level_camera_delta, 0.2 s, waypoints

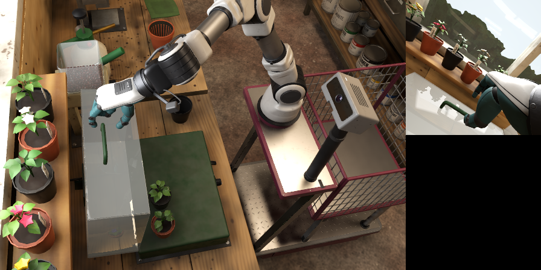R -177 754 527, -31 95 -7, -93 -32 -20, 27, tips 15 17 124, 15 76 125, 6 44 74, -10 40 66. Camera 2080, 6 83 56, 100 -7 0

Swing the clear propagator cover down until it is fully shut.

R499504499500500500499t500502500i499498500m500500500r500500499
